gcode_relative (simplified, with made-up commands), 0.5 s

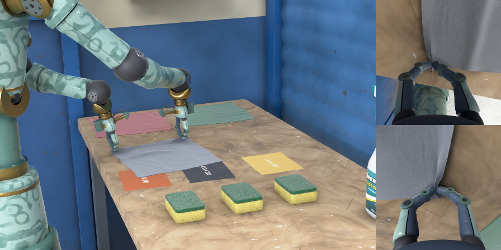R 409 -308 875, 0 0 -100, 56 83 0, 0, tips 0 -8 95, 0 3 94. L 238 -191 876, 18 -12 -98, -55 -83 0, 0, tips 0 -4 94, 0 -14 96. Camera -1115 -1172 1417, 84 46 -28, 47 -88 -4

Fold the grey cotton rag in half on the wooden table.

T1 G91 G1 X-26.9 Y-32.5 Z48.0
T2 G91 G1 X-20.6 Y-36.4 Z48.9 A-11.5 B7.8 C-1.3 S0.0
T2 M100 (thumb) 0.0 4.5 4.0
T2 M100 (index) 0.0 -7.0 3.7
